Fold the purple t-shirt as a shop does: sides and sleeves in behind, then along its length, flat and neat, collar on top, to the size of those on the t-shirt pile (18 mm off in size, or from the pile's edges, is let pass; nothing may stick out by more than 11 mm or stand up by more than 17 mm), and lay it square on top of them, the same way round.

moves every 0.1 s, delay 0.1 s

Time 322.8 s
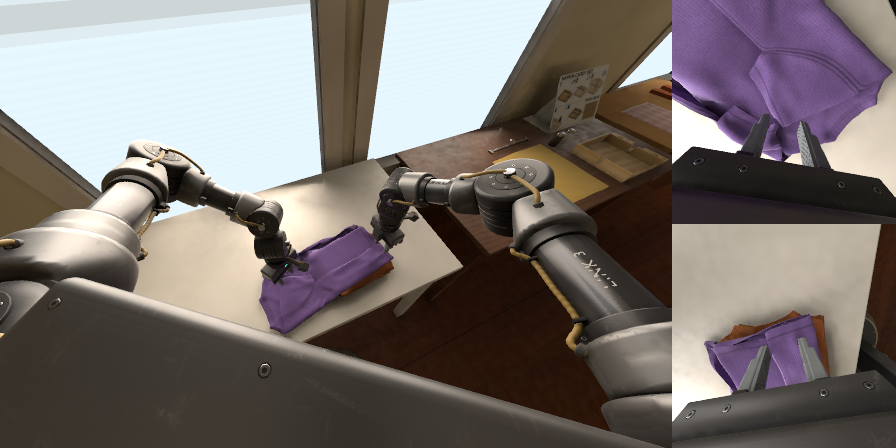C554 R540673351500600500551500414040e574568313 L458681325500600500452500412039e408576337 E514554

R495492504 L497493503500480500500
R495493504 L497493503500480500500
R494494505 L497495503500480500500
R495495505 L498495502500480500500
R495496504 L498496502500480500500
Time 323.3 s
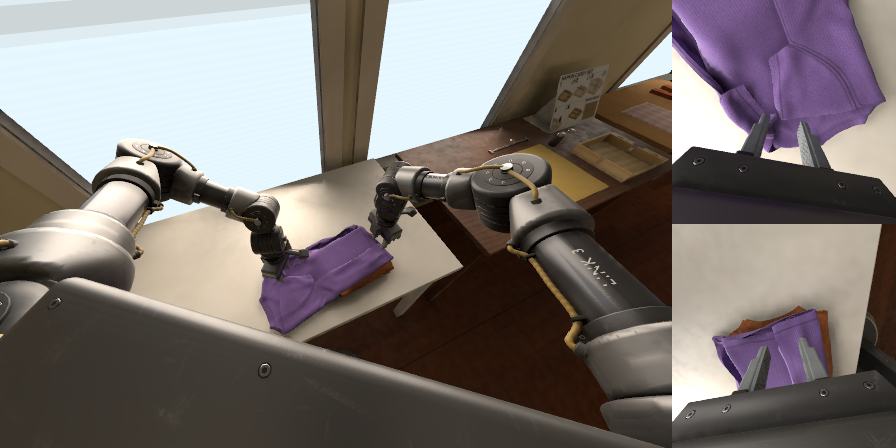C554 R538670353500600500551500414040e571566314 L456678326500600500482500402039e405575337 E514554

R496497504 L498497502500479500500
R496497504 L498498502500479500500
R496498504 L498498502500479501500
R495498504 L498497502500479501500
R495499504 L498497502500479500500e499497500
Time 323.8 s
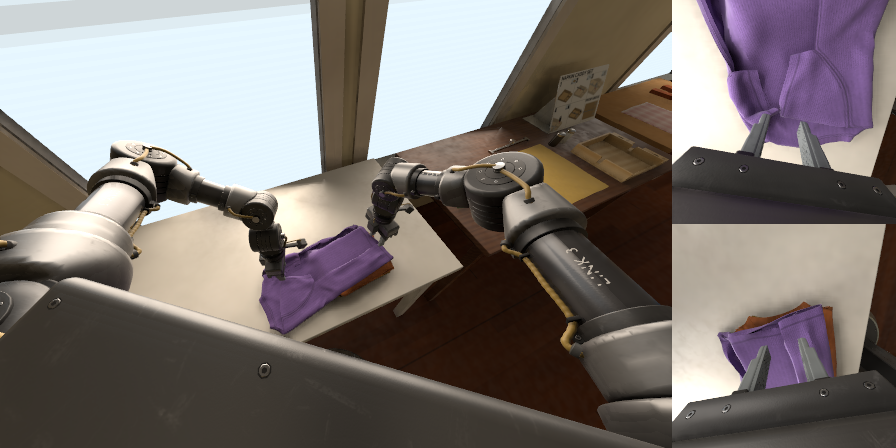C554 R536669355500600500551500414040e568566314 L455677327500600500517500401039e404575336 E514554

R496499503 L498498502500480500500
R496499503 L499498502500481500500
R496499503 L498498502500481500500
R496499504 L499498502500481500500
R496499503 L499499501500482500500
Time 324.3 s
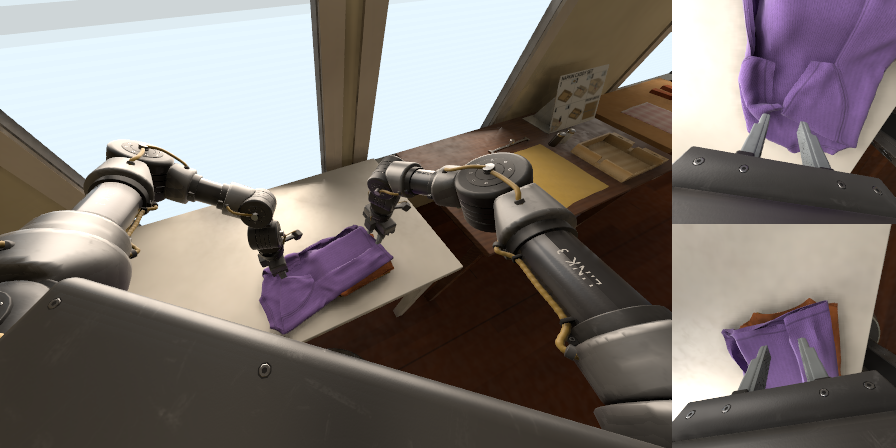C554 R534668357500600500551500414040e564566314 L454676328500600500547500412039e402575335 E514554

R496499503 L499499501500484500500
R496500503 L498499501501485500500
R497500503 L499499501501485500500
R497500503 L499499501500486500500
R498499502e494505500 L499499501500487500500
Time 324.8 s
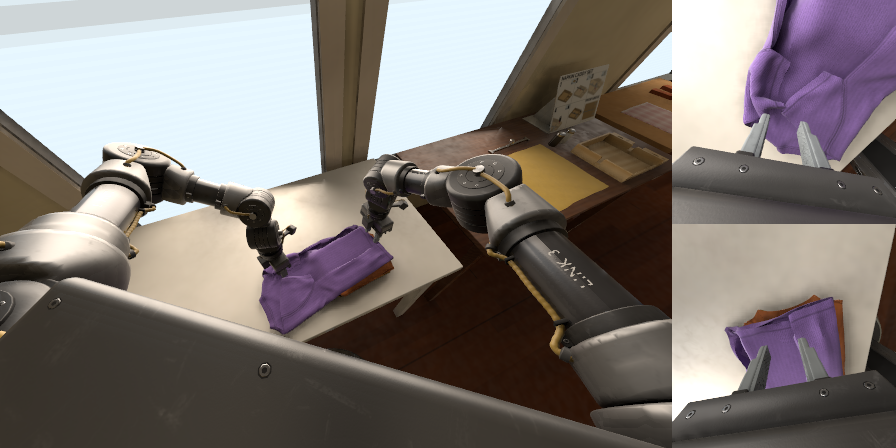C554 R532668359500600500551500414040e561567314 L454675329500600500568500427039e401576335 E514554

R497500502e494506499 L499500501500488500500
R497500502 L500500501500490500500
L500500501500494500500
hold
L500500499500499500500
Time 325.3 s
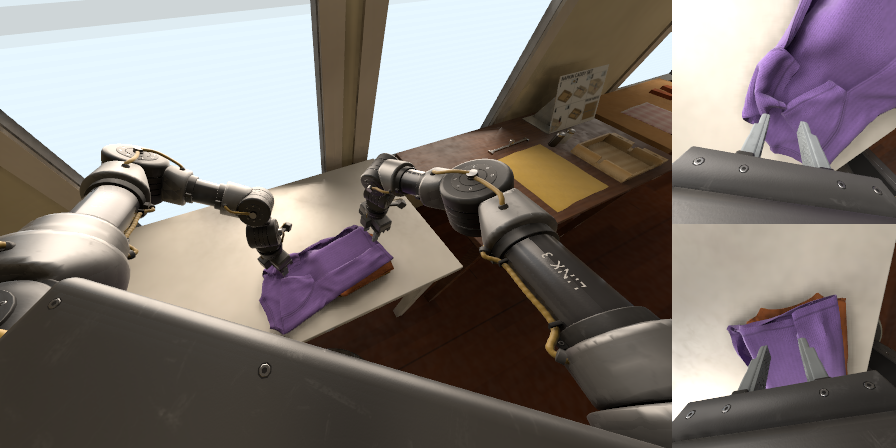C554 R531668359500600500551500414040e559569313 L454676329500600500577500436039e401576334 E514554

hold
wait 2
R501500500 L501500500
R502500499 L502500501500501500500 B500500501
B500500503
R502500499 B500500505
